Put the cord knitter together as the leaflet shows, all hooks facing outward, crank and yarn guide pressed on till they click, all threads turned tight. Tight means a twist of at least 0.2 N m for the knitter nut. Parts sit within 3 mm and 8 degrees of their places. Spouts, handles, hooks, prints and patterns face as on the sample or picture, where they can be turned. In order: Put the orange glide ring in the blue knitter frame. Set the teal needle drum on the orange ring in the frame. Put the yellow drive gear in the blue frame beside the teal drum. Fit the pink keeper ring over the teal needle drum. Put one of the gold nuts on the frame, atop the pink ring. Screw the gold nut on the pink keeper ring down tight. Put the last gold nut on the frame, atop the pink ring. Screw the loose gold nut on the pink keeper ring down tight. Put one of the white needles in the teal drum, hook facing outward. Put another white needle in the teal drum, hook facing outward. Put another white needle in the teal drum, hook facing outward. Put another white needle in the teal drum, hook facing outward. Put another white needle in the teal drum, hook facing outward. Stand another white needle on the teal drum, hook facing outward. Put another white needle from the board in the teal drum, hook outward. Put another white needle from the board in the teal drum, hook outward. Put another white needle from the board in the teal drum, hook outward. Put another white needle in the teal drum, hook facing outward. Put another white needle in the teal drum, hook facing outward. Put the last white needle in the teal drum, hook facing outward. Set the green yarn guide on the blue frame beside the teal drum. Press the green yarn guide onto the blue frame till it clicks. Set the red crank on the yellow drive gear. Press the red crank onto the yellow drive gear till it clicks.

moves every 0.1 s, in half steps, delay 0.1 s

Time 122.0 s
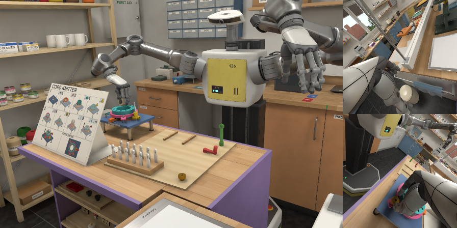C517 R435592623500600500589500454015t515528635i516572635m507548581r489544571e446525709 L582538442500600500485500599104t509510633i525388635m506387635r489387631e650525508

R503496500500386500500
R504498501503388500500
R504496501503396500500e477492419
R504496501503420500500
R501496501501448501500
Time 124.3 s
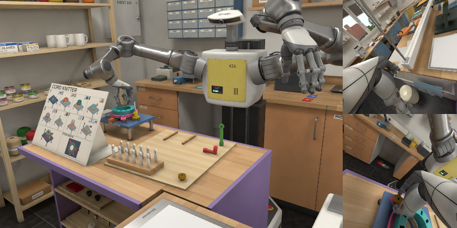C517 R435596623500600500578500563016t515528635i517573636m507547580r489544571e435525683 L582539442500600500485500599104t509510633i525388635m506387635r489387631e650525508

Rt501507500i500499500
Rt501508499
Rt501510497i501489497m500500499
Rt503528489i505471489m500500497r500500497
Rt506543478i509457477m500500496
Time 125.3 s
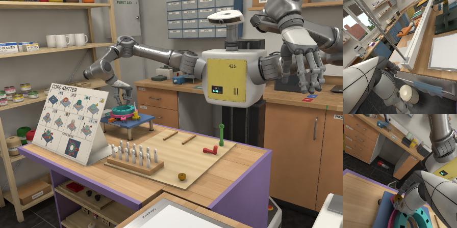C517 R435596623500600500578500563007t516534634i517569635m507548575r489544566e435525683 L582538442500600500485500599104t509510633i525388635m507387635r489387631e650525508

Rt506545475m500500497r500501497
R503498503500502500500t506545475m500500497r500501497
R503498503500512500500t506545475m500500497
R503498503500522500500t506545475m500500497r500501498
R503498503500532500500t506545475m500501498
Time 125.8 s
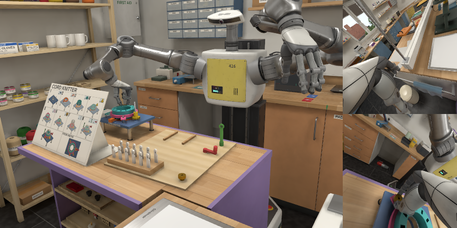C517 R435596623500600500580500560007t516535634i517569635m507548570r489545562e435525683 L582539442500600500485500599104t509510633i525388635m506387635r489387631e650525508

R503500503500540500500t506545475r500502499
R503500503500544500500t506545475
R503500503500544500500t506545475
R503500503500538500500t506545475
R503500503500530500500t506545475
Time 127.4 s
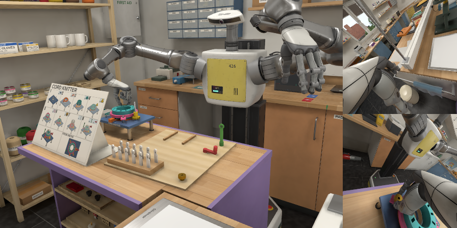C517 R435596623500600500600500508008t516535634i517569635m507549568r489547560e438527693 L582538442500600500485500599104t509510633i525388635m506387635r489387631e650525508

Rt506545475
Rt506545475
Rt506545475
R503500503500508500500t506546475
R504500501500514500500t506546475
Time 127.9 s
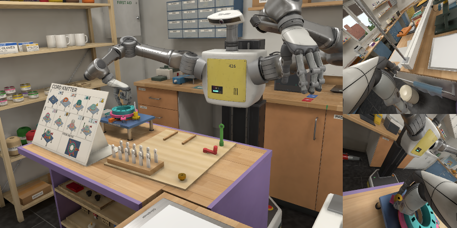C517 R435596623500600500600500506008t516535634i518569635m507549568r489547560e438527694 L582539442500600500485500599104t509510633i525388635m506387635r489387631e650525508

R504500501500516500500t506545475
R503500500500516500500t506546475
Rt506545475
Rt506545475
R503498497t506545475
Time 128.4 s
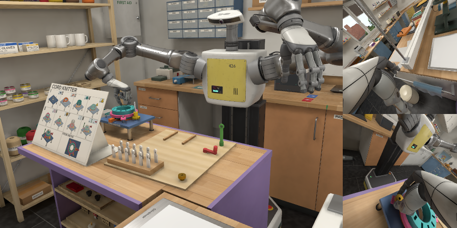C517 R435596623500600501600500496007t516535634i518569635m507549568r489547560e439527696 L581538443501600500485500599104t509510633i525388635m506387635r489387631e650525508

Rt506545476
Rt504535484i506464483
Rt501513496i501487496
Rt500499500i500501500
hold
Ri500501500
Rt500501500
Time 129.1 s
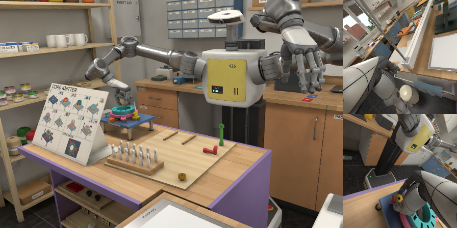C517 R435596623500600501600500496011t516532634i517571635m507549568r489547560e439527696 L582538442501600500485500599104t509510633i525388635m507387635r489387631e650525508

R503498500t500499499i501502500
Rt499494499i500506500m500499503r500499503
Rt499492499i499507500m500499506r500497507
Rt499495500i499504500m500500506r500497507
R501496501t500499501i499500500m500500507r500498506
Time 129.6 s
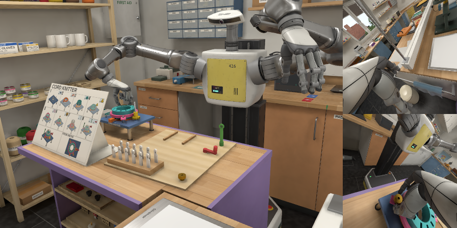C517 R435596623500600501600500496021t515526633i517578635m507548572r489545565e439527696 L582538442500600500485500599104t509510633i525388635m506387635r489387631e650525508

R501484501i499498500m499500506r500499504
R504464498499498501500i499497500m499499505r500500503
R511438488500488500500i500498500m500500502e499480480
R520420472500474500500m500500501
R532428448500454500500
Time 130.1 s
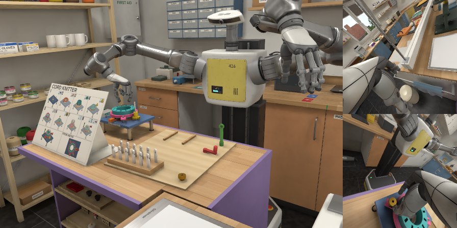C517 R436587621500600500600500502019t514526634i516576635m507547580r489544571e439524695 L582538442501600500485500599104t509510633i525388635m507387635r489387631e650525508

R542452428500438500500
R552476409500422500500
R555492399500412500500
R558498396501408501500e502486333
R561500396501408501500e522476332
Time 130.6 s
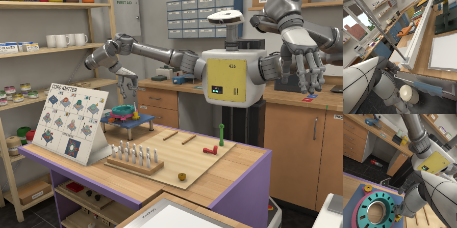C517 R448578598500600500577500564019t514526634i517576635m507547580r489544571e435521667 L581539442501600500485500599104t509510633i525388635m506387635r489387631e650525508

R561498396500408500500e546456338
R558498396500408500500e569438349
R555502396499408501500e588432358
R554510397497408500500e593448373
R552520396497408500500e585476388
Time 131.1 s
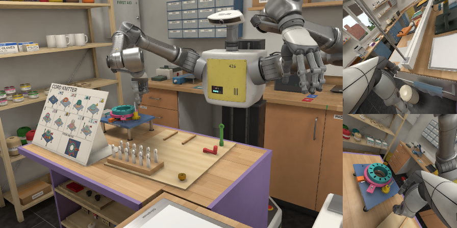C517 R464579569500600501500499600019t514526634i517576635m507547580r489544571e449508625 L582539442500600500485500599104t509510633i525388635m506387635r489387631e650525508

R551528395497408500500e586486397
R548534395497408500500e581496412
R548534395496406502500e569508425
R548536395494406500500e558516437
R547536393496408499500e552520447
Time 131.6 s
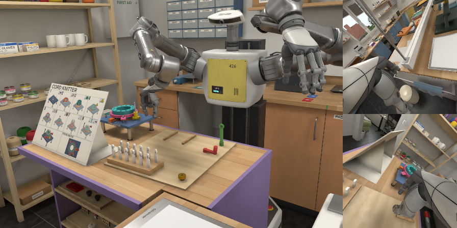C517 R478587540500600502424499565019t514526634i517576635m507547580r489544571e471504599 L582539442500600500485500599104t509510633i525388635m507387635r489387631e650525508

R545536392496408499500e539530455
R545536392496406499500e525538461
R545536392496406499500
R542536392496408499500
R542536392494408497500
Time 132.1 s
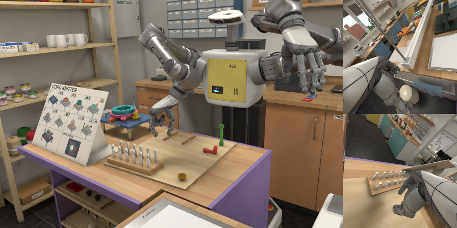C517 R491597510499600502401500483019t514526634i517576635m507547580r489544571e482511587 L582539442500600500485500599104t509510633i525388635m506387635r489387631e650525508

R541534391494408497500
R541534391496406496500
R538536394496408496500
R530534405494420497500
R522528423493436496500
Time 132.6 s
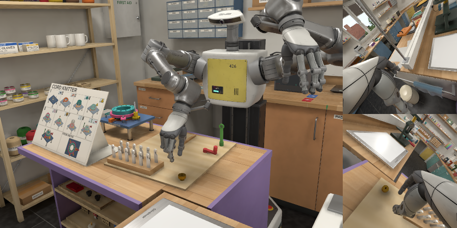C517 R502607481499600503448502415019t514526634i517576635m507547580r489544571e484527580 L582539442500600500485500599104t509510633i525388635m507387635r489387631e650525508

R514520450493458496500
R503512473494476497500
R500504489497488497500
R497500497497496497500
R497498500
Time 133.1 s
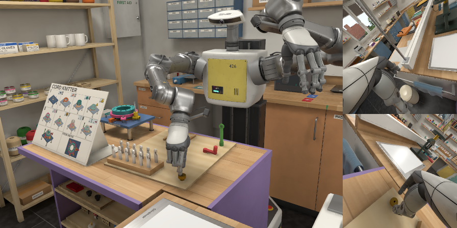C517 R506611470500600501475501403019t514526634i517576635m507547580r489544571e486542576 L582539442500600500485500599104t509510633i525388635m507387635r489387631e650525508

hold
hold
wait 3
R497496506
hold
hold
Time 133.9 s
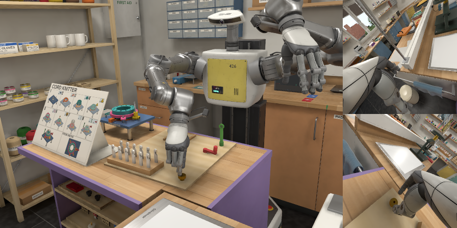C517 R505611470500600500475500403019t514526634i517576635m507547580r489544571e485542576 L582539442500600500485500599104t509510633i525388635m507387635r489387631e650525508

hold
R502504504500498500500
R502510504
R502520504
R499526504
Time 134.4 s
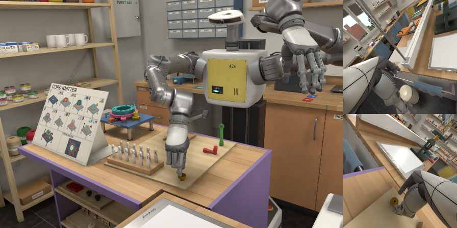C517 R506613470500600500476500403019t514526634i517576635m507547580r489544571e485543576 L582539442500600500485500599104t509510633i525388635m507387635r489387631e650525508

R499524504
R500514503
R502504504
hold
hold
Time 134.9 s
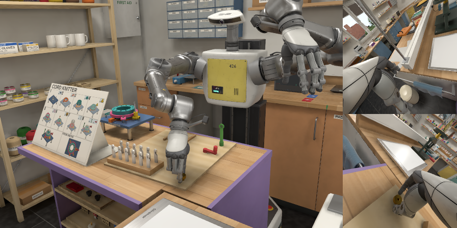C517 R506618470500600500476500403019t514526634i517576635m507547580r489544571e486546576 L582539442500600500485500599104t509510633i525388635m507387635r489387631e650525508

hold
Rt500502500i499499500
Rt501505500i500495500
Rt501505500
Rt501505500i500495500
Rt501505500i500495500
Rt500501500i500495500
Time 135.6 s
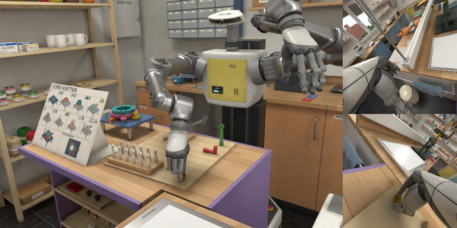C517 R506618470500600500476500403012t515531634i517571636m507547580r489544571e486546576 L582539442500600500485500599104t509510633i525388635m506387635r489387631e650525508

Rt500503499i500497499
Rt501509498i501492498m500500498r500500499
Rt502515496i502488496m500500496r500500497
Rt501515496i502487496
Rt501516496i502486496m500500497r500500497
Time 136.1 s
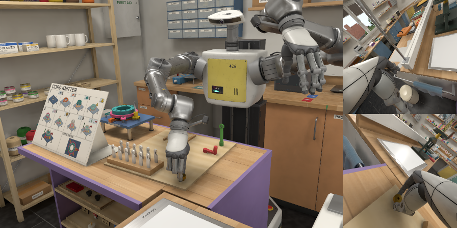C517 R506618470500600500476500403009t516532634i517569635m507547578r489544570e486546576 L582539442500600500485500599104t509510633i525388635m507387635r489387631e650525508

Rt501515496i502486496m500500497r500500497
Rt501515496m500500497r500500497
Rt501515496m500500497r500500497
Rt501515496m500500497r500501497
Rt501515496m500500497r500501497
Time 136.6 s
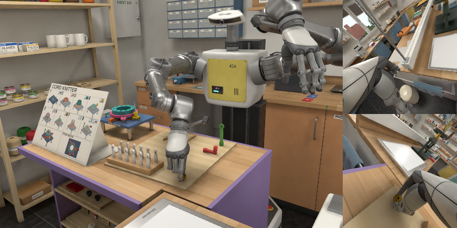C517 R506618470500600500476500403009t516533634i517569635m507547573r489544565e486546576 L582539442500600500485500599104t509510633i525388635m506387635r489387631e650525508

R500490503t501515496m500500497r500501497
R499482504t501515496m500501497r500501498
R499468504t501515496r500501499
R498454509t501515496r500502499
R490446523500504500500t502515496
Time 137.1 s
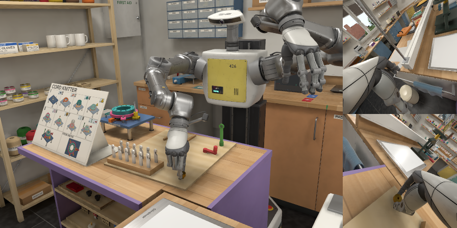C517 R505615470500600500476500403009t516533634i517569635m507548568r489546561e485544576 L582539442500600500485500599104t509510633i525388635m507387635r489387631e650525508

R479444540500506500500t502515496
R464444565500508500500t502515496
R451444585500512500500t502515496
R440444603501516499500t502515496e431426569
R434448613503516500500t502515496e433426582
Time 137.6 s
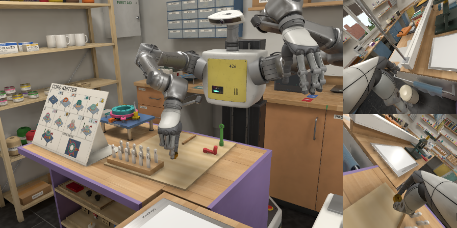C517 R498600482500600499470499405009t516533634i517569636m507548568r489547560e473529586 L582539442500600500485500599104t509510633i525388635m507387635r489387631e650525508

R431456619503516500500t502515496
R431468619503518500500t502515496
R430480617503518500500t502515495
R430492617503518500500t502515495
R431498619503518500500t502515496
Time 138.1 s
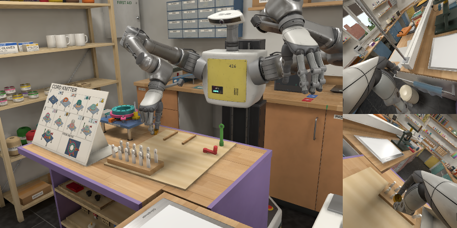C517 R480591513500600499455499411009t516533634i517569636m507548568r489547560e455512611 L582539442500600500485500599104t509510633i525388635m507387635r489387631e650525508

R431500619503516500500t501514496
R431500619503516500500t501514496e463488599
R431500616503518500500t502514496e469490602
R431498616503518500500t502515496e472498604
R431500619503518500500t502515496e476504611
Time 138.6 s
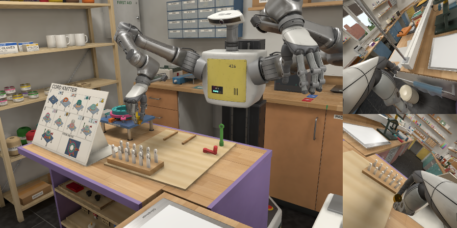C517 R462590543500600499442499419009t516533634i517569636m507548568r489547560e444507639 L582539442500600500485500599104t509510633i525388635m506387635r489387631e650525508

R432500617503518500500t502514496e482510614
R434498613503516500500t502514496e489514612
R442500599503514500500t502514496e494514598
R454500580503512500500t502514496
R468502555503508500500t502514496
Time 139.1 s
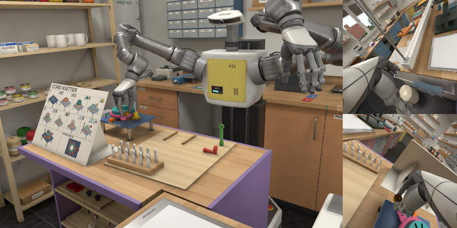C517 R445590573500600499430499428009t516533634i517569636m507548568r489547560e439509670 L582538442500600500485500599104t509510633i525388635m507387635r489387631e650525508

R483502533503504500500t502514496
R492502514t502514496
R497500506500502500500t502514496
R499498504t502514496
Rt502514496
